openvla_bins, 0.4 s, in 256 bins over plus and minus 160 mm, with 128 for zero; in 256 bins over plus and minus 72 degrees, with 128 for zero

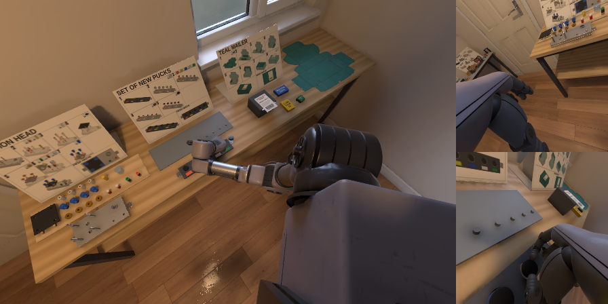R -64 -8 950, -3 46 89, 57 -72 39, 12, tips 12 27 107, 22 64 109, 5 45 63, -12 43 56, -28 40 51. L -233 591 463, 0 45 89, 97 22 -11, 96, tips 15 12 123, 26 -105 124, 5 -106 125, -16 -106 122, -40 -102 103. Base. Camera 865, 0 -45 -89

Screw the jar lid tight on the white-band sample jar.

127 127 127 128 130 131 0 128 128 128 128 128 128 128 128 128 128 128 128 128 128 128 128 128 128 128 128 128 255 128 128 128 128 128 128 128 128 128 128 128 128 128 128 128 128 128 128
